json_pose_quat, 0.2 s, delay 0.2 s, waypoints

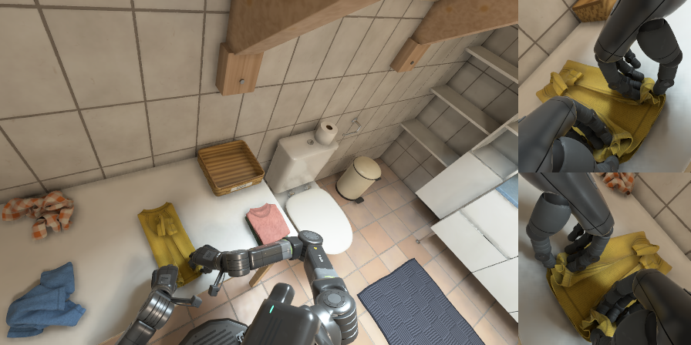R 371 -11 17, 2 7 -100, 85 53 6, 15, tips 16 35 122, 21 65 124, 4 66 124, -12 64 122, -28 67 110. L 364 90 16, 4 -7 -100, -91 41 -6, 15, tips 16 -35 122, 21 -64 124, 5 -67 124, -13 -64 122, -28 -66 109. Base. Camera 108 147 994, 45 -46 -76, -48 -85 23
{"right": {"position": [0.371, -0.011, 0.017], "rotation": [0.007, -0.484, -0.874, -0.037], "gripper": 0.015, "thumb": [0.016, 0.035, 0.122], "index": [0.021, 0.065, 0.124], "middle": [0.004, 0.066, 0.124], "ring": [-0.012, 0.064, 0.122], "little": [-0.028, 0.067, 0.110]}, "left": {"position": [0.364, 0.090, 0.016], "rotation": [0.003, 0.544, -0.838, 0.040], "gripper": 0.015, "thumb": [0.016, -0.035, 0.122], "index": [0.021, -0.064, 0.124], "middle": [0.005, -0.067, 0.124], "ring": [-0.013, -0.064, 0.122], "little": [-0.028, -0.066, 0.109]}, "base": [0.000, 0.000, 0.000]}

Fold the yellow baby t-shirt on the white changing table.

{"right": {"position": [0.373, -0.011, 0.017], "rotation": [0.003, -0.483, -0.874, -0.045], "gripper": 0.006, "thumb": [0.016, 0.040, 0.121], "index": [0.021, 0.061, 0.124], "middle": [0.004, 0.062, 0.124], "ring": [-0.012, 0.060, 0.122], "little": [-0.027, 0.062, 0.110]}, "left": {"position": [0.365, 0.090, 0.015], "rotation": [0.000, 0.545, -0.837, 0.048], "gripper": 0.007, "thumb": [0.016, -0.039, 0.121], "index": [0.021, -0.060, 0.124], "middle": [0.005, -0.063, 0.124], "ring": [-0.013, -0.060, 0.122], "little": [-0.027, -0.063, 0.109]}}
